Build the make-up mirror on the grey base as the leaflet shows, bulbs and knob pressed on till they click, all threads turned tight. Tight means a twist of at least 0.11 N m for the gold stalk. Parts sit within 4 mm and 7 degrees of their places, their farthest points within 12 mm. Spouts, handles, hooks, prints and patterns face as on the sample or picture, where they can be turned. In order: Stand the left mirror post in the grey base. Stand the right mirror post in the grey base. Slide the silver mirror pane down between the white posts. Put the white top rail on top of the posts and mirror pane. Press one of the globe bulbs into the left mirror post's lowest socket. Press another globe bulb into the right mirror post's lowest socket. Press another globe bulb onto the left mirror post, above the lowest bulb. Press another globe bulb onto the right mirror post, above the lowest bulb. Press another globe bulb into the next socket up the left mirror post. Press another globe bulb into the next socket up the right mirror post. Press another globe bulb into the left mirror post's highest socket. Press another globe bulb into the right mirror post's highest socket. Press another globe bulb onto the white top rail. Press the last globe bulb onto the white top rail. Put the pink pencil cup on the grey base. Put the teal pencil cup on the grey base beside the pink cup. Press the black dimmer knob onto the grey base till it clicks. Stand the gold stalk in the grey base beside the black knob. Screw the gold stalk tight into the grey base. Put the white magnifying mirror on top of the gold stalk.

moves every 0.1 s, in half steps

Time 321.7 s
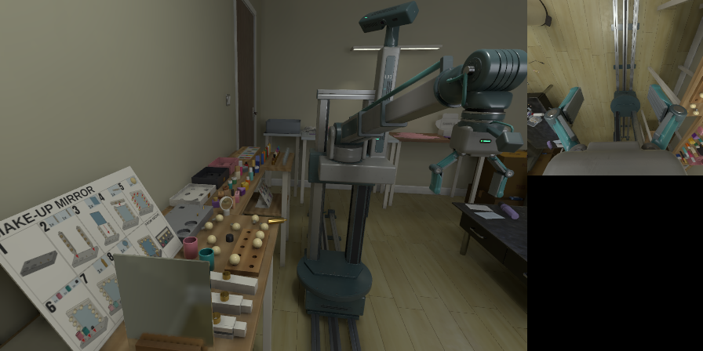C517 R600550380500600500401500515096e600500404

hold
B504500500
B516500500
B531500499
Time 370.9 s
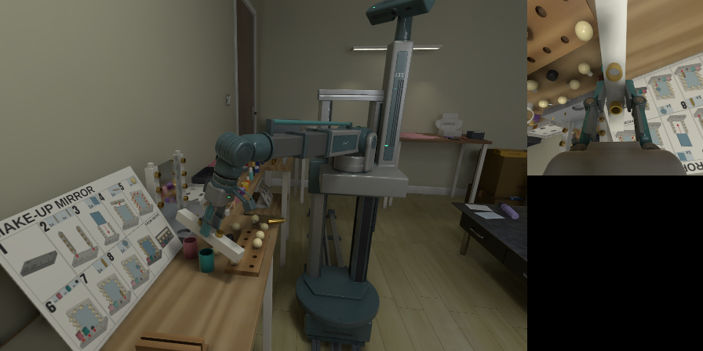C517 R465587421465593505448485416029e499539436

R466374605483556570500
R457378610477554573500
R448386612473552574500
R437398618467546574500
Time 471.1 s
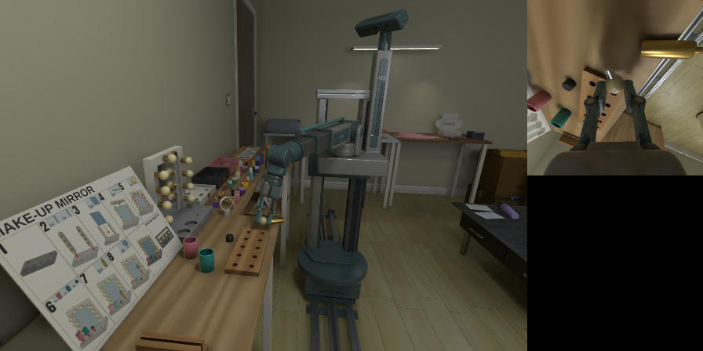C517 R501610478477596484594526522028e529556507

R426420517513472496500
R404412520514464495500
R393408525514460495500
R386404526516456494500
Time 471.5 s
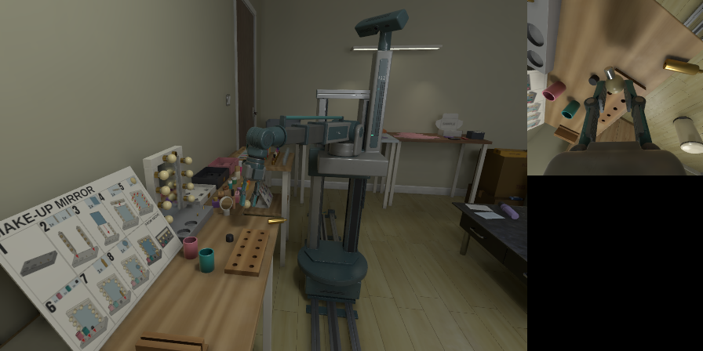C517 R485595481483598488588521543028e513543507

R386404526516456494500
R386402526516456494500
R386402526514456492500
R386404526514456492500
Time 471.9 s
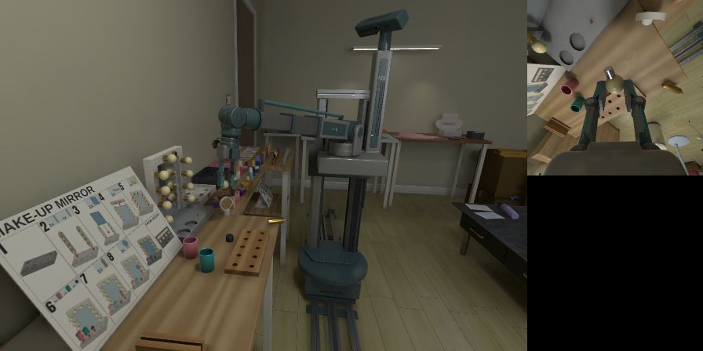C517 R465578486489599493574512566028e491527507

R386404526513456491500
R387404525512456492500
R390408525510458491500
R399420522509464492500
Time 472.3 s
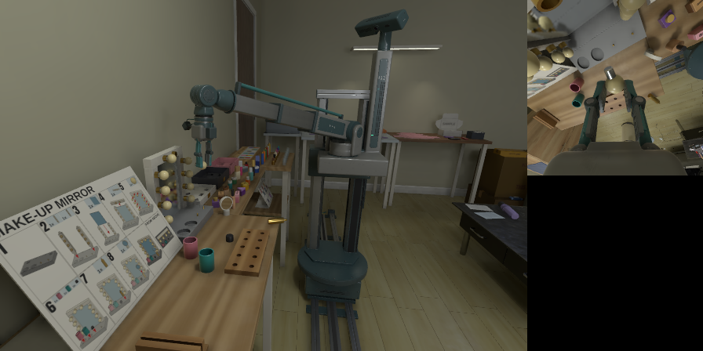C517 R446562490496600498555504583028e469512507

R413438520507470493500
R433460515
R451480509501490499500
R471494504
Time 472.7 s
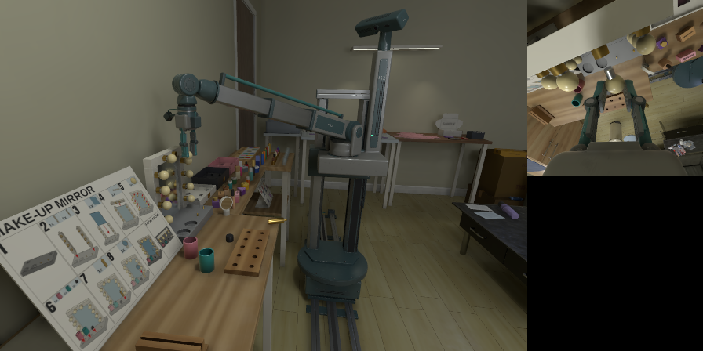C517 R434555493499600500546501589028e455504507

R486500502
hold
hold
R499498501500502497500
R496498501500502494500
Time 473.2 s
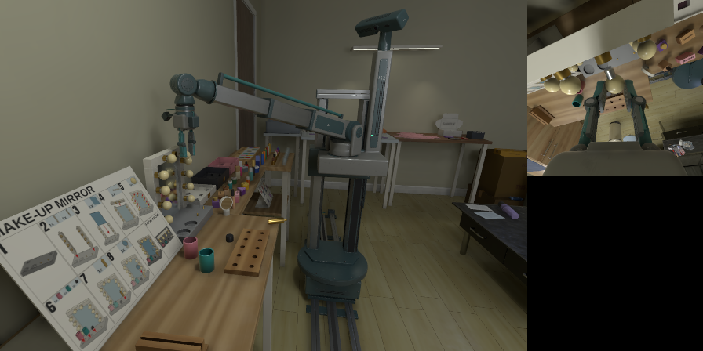C517 R433555493499600500546501589028e453504508

R489498502499502493500
R483500502
R479500503
R479500503
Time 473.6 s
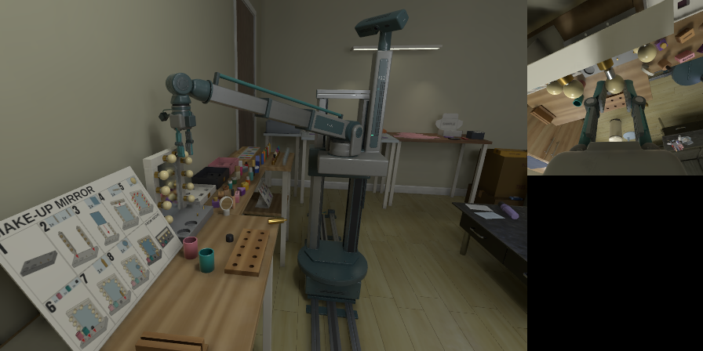C517 R431555493502600500547499588028e449504508

hold
hold
hold
hold
R490498501500500497500
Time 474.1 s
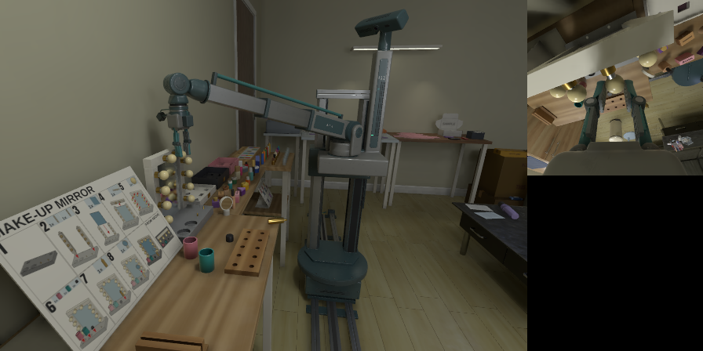C517 R429555493502600499547500588028e447504508

R479496503
R467496506499500493500
R459496508499500490500
R453494508498500489500
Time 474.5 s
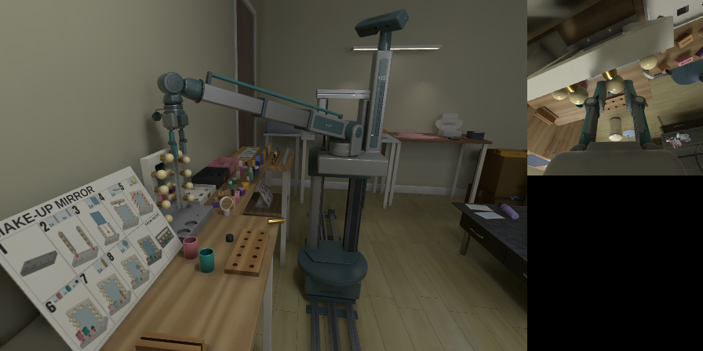C517 R425554494505600499547498588028e441503509

R452494506498500489500
R452496506498500491500
R453496508499500496500
R459498505
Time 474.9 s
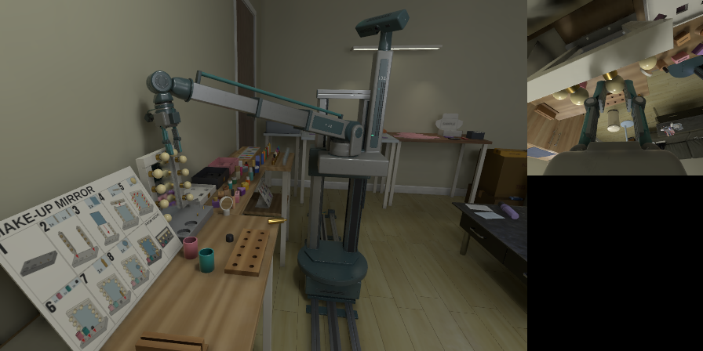C517 R421553495515599498546495589028e432503509

R466500504
R479504500501502510500
R493506498502502514500
R514508495502500520500
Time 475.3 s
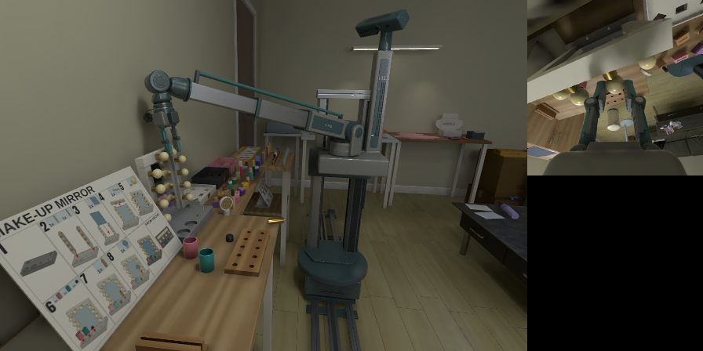C517 R420553495514599498546495589028e432503509

R533510494502500520500
R540510493501500518500
R540508493502500514500
R529506496
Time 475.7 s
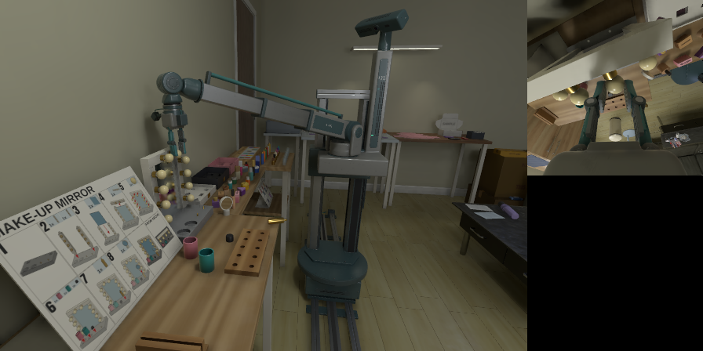C517 R426554494504600500547499589028e443503508

hold
hold
hold
hold
R500500497
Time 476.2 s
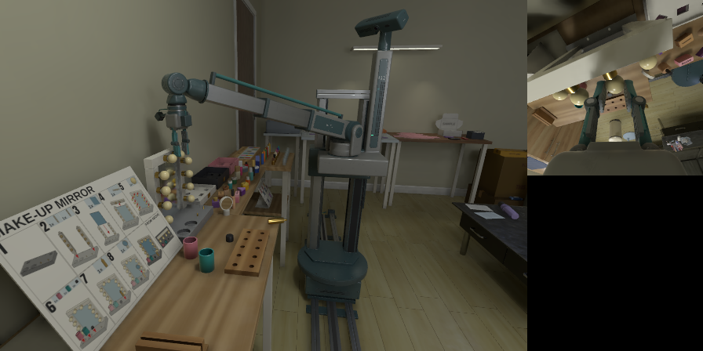C517 R428554494502600500546499589028e446504508

hold
hold
R501500499500500500510
R501500499500500500506
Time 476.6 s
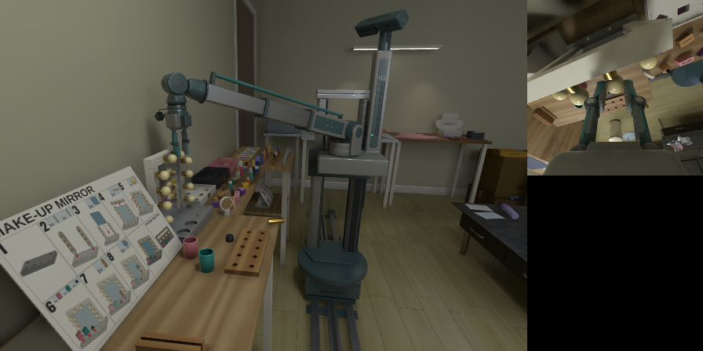C517 R428554493502600500546499589028e446504508

hold
R500500500
hold
hold
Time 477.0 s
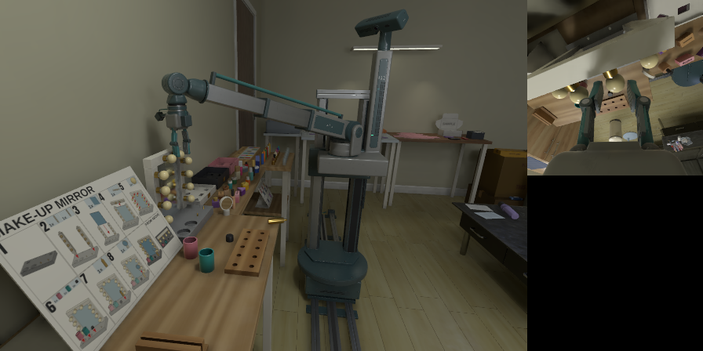C517 R428554493502600500546499589038e446504508

R500498500
R500488500
R500476500
R502464496
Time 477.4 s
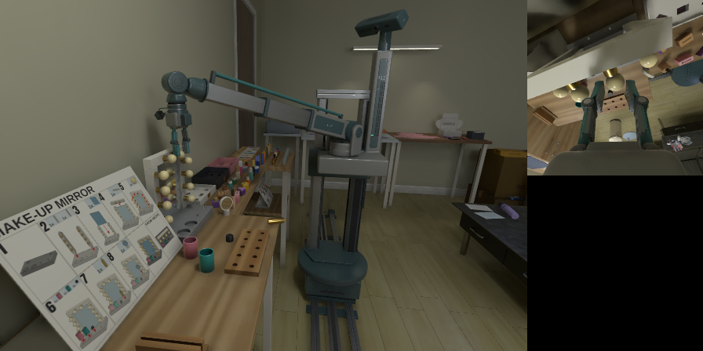C517 R428553493502600500546499589034e446502507

R509464489501498501500
R521484475503498506500
R534512460504498510500
R549544438505498514500
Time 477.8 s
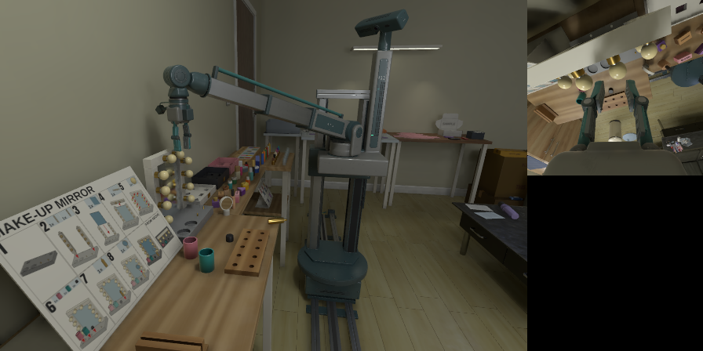C517 R431549490499600501546499589034e450499504

R561568422508498517500
R568582411510498520500
R571590405509498522518
R561596401509496522500
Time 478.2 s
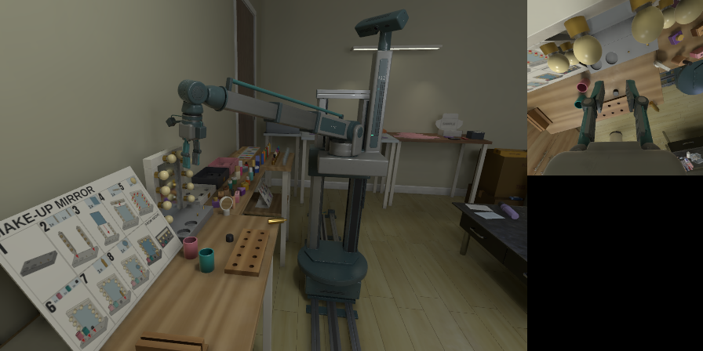C517 R441562476488599506545500589034e466511489

R553602398509496522500
R537604395510496523500
R527608394510496523500
R516608393509496522500
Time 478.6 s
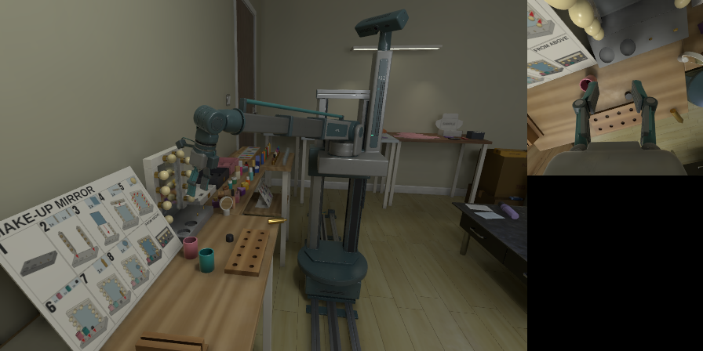C517 R449580458475596512543500590052e479528470

R507608396509496522500
R498598407509498519500
R496586419506498516500
R494564440505498512500
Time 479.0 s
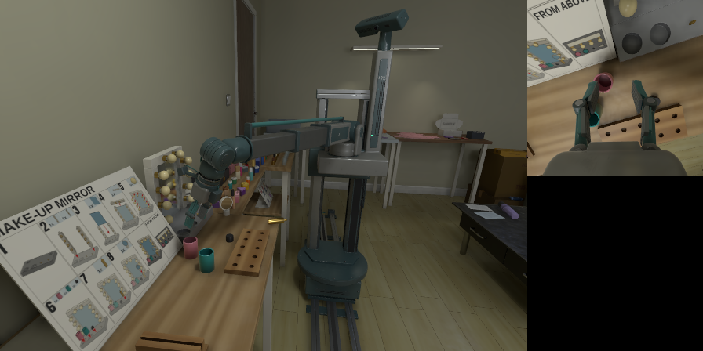C517 R450597441464592516541500591052e484546452

R495542462
R498522480501500504500
hold
hold
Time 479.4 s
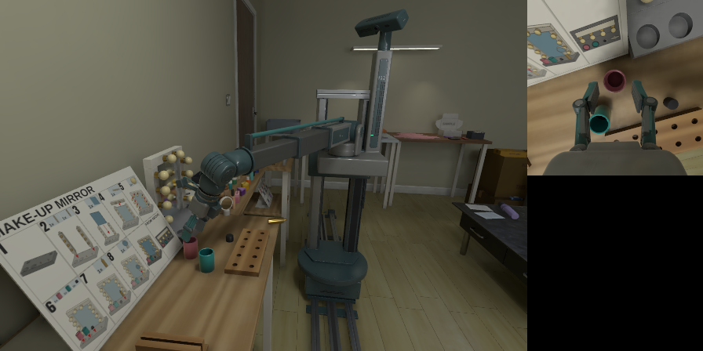C517 R449603436461590518541500591052e485551447

R500500500
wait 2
R496510501
R494522503500498500500
R488540505
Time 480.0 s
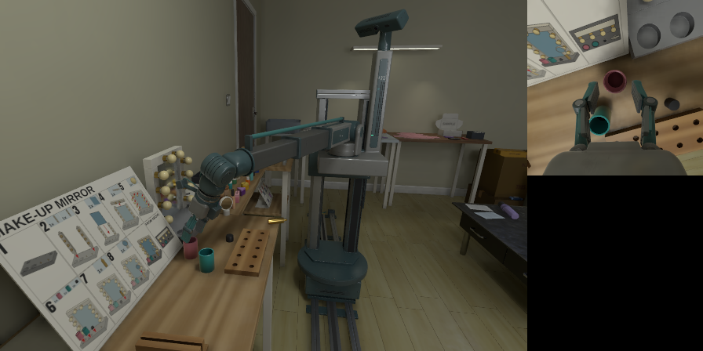C517 R448604436461590517541500591052e485553447

R486552505
R486550505
R490540504
R494522503
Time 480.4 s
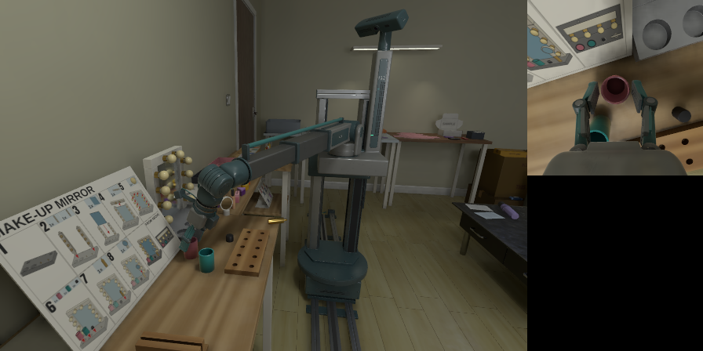C517 R446612437460590517540500592052e483560448

R497512503500500500485
hold
hold
hold
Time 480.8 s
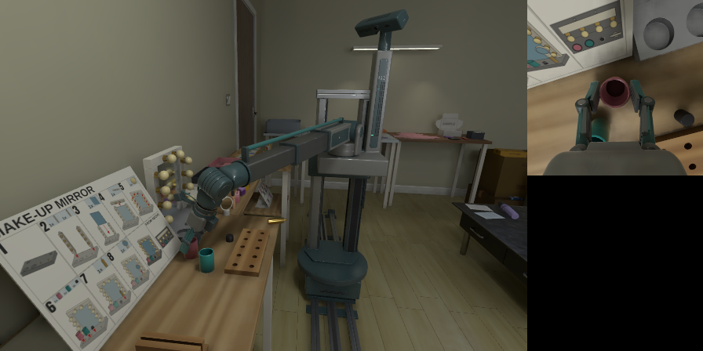C517 R446613437460590517540500592042e483561448

hold
hold
R500498500500500500494
R500486500
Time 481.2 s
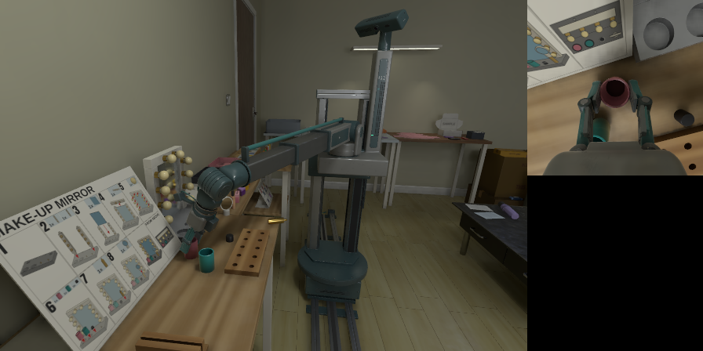C517 R446613437460590517540500592041e483561448

R499470501
R495448510501492499500
R488432522500480497500
R478422544500462497500
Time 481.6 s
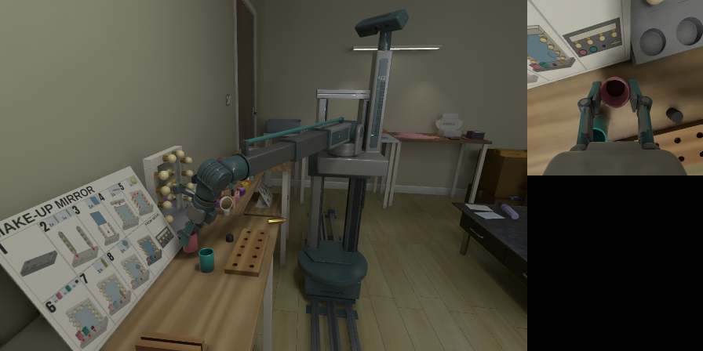C517 R445606439460590516536500593041e482555450

R469422564500448497500
R461444579499442499500
R459470586500444500500
R460506583499454501500
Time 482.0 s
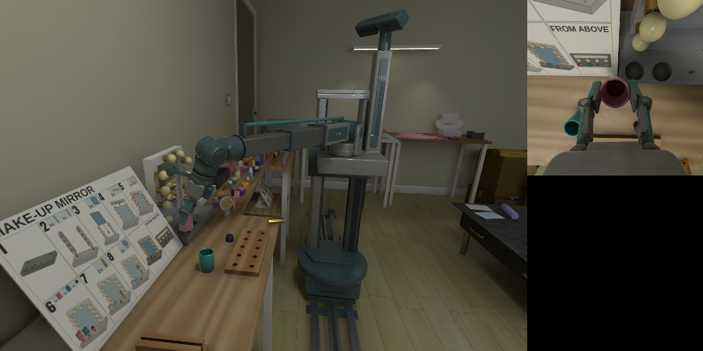C517 R439596451459591503506500600041e478545469

R466528572500466503500
R477542549500478503500
R486542526
R495530510
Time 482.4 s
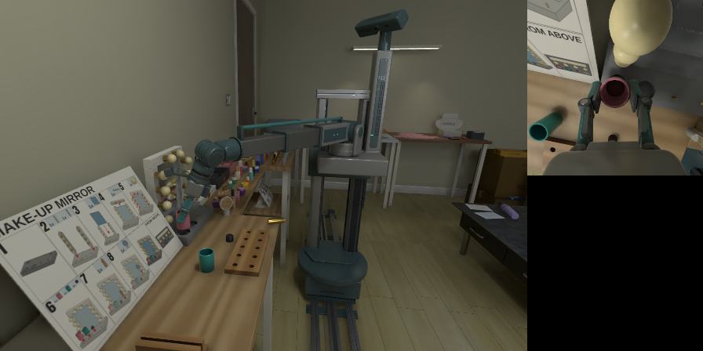C517 R435602461458591496489500599041e476550481

hold
hold
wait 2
R500502500
R500506500
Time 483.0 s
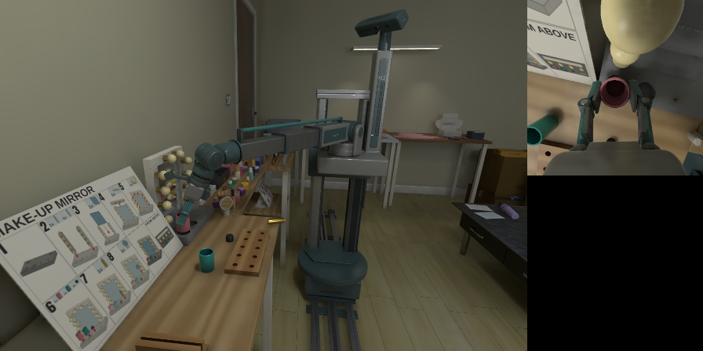C517 R434603461458590496489500599041e475552482

R500510500
R500512500
R500514500
R500514500
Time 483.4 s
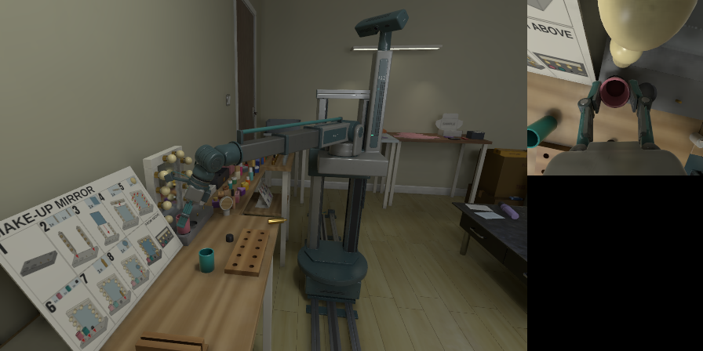C517 R434605461458590496489500599041e475554482

hold
hold
hold
hold
R500504500
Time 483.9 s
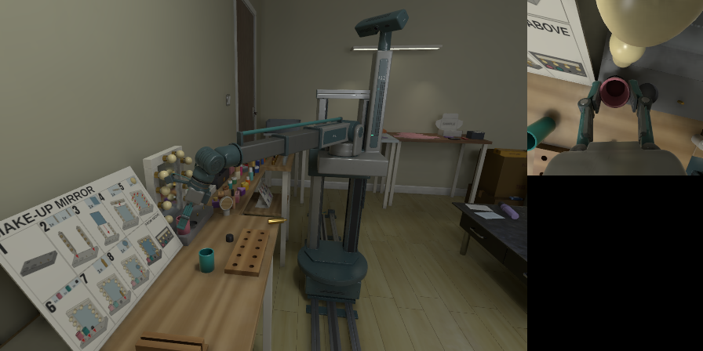C517 R434606461458590496489500599041e475555482

R500508500
R500512500
R500512500
R500508500
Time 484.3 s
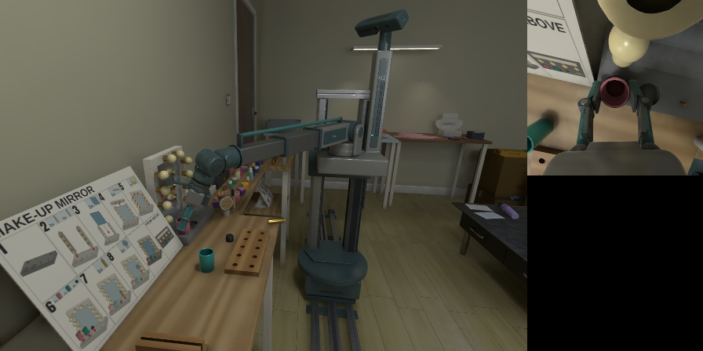C517 R434608461458590496489500599041e475556482

R500504500499500501510
R500502500499500501509
hold
hold
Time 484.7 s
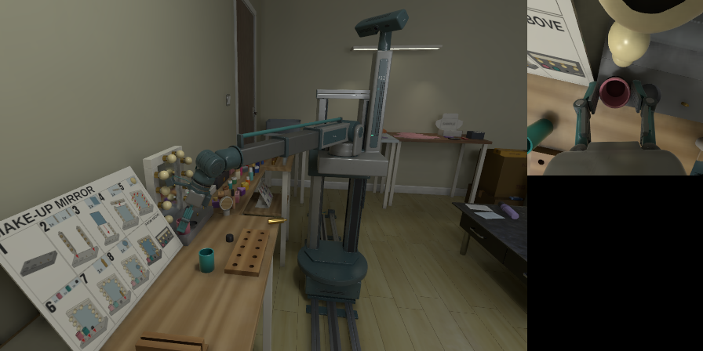C517 R434609461457590495489500599050e476557482

R500498500
R506488500
R511474500
R527456500
